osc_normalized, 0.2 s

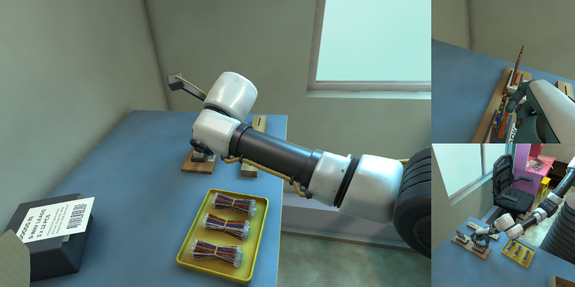R 613 -331 48, 43 16 -89, 34 -94 -1, 25, tips 16 20 107, 17 73 107, 6 45 63, -10 42 56, -22 42 51. Camera 259 66 415, 50 -64 -58, -82 -56 -10

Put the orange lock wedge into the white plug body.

[0.003, -0.001, -0.023, 0.000, 0.000, 0.000, 0.80, 0.000, 0.000, 0.000, 0.000, 0.000, 0.000, 0.000, 0.000, 0.000, 0.000, 0.000, 0.000, 0.000, 0.000, 0.000]
